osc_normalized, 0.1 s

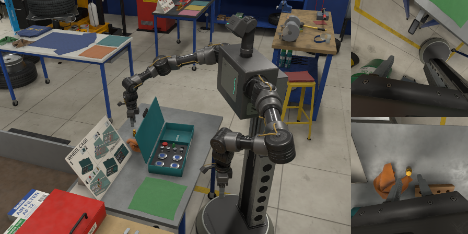R 625 -378 946, 0 0 -100, -32 -95 0, 40. L 330 451 1071, 0 0 -100, -26 -97 0, 79. Base. Camera 773 1464 2168, -19 -82 -54, -97 24 -2

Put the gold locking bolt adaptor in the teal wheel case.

[0.002, 0.000, -0.018, -0.001, -0.001, 0.100, 0.32, 0.000, 0.000, 0.000, 0.000, 0.000, 0.000, -0.44, 0.000, 0.000, 0.000]
